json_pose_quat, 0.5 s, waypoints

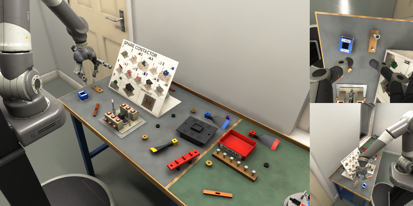R 458 204 131, 4 -1 -100, 100 -1 4, 38, tips 0 -32 176, 30 124 157, 0 30 178, -30 125 157. Base. Camera -163 -877 831, 58 55 -60, 68 -74 -1
{"arm": {"position": [0.458, 0.204, 0.131], "rotation": [0.016, 0.712, 0.702, 0.010], "gripper": 0.038, "thumb": [0.000, -0.032, 0.176], "index": [0.030, 0.124, 0.157], "middle": [0.000, 0.030, 0.178], "ring": [-0.030, 0.125, 0.157]}, "base": [0.000, 0.000, 0.000]}

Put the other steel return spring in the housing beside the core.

{"arm": {"position": [0.511, 0.261, 0.095], "rotation": [0.014, 0.709, 0.705, 0.016]}}
